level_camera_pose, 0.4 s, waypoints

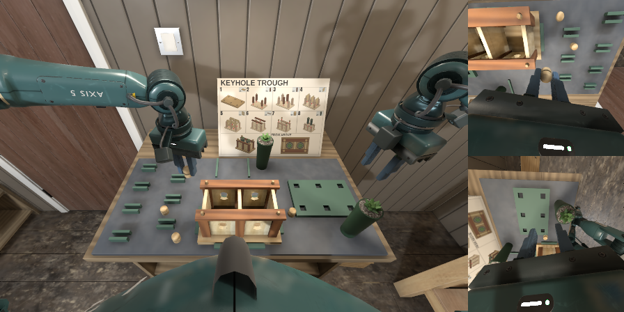R 326 326 288, 0 100 0, 26 0 -97, 37. L -119 363 315, 1 100 0, -97 1 25, 21. Base. Head 0 45. Camera 556, 0 71 71, 100 0 0
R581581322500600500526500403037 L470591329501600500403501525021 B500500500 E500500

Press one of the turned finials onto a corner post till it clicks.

R581581322500600500524500403037 L481590327500600500404500526000
